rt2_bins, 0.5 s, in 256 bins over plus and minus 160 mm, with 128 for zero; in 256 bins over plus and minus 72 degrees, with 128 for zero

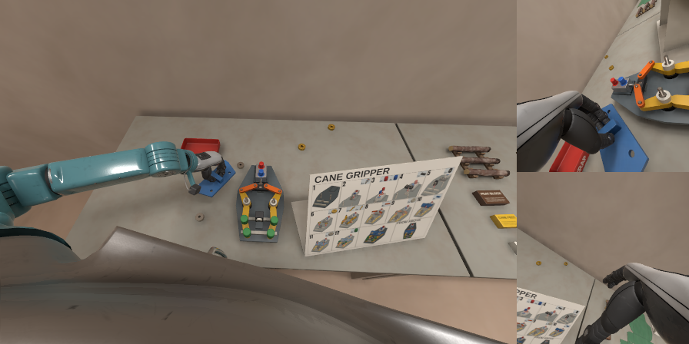R 426 -362 1298, 0 0 -100, 100 0 0, 96, tips 15 -12 123, 21 106 124, 4 106 125. L 393 242 883, 0 -1 -100, -93 36 0, 11, tips 15 -35 124, 24 -60 125, 6 -61 125. Base. Head 15 57. Camera 111 18 1426, 52 14 -84, 26 -97 0

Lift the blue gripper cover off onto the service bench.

0 128 128 128 128 128 128 0 128 128 128 128 128 128 128 128 128 128 135 63 128 128 133 255 128 128 128 128 128 128 128 128 128 128 128 128 128 128
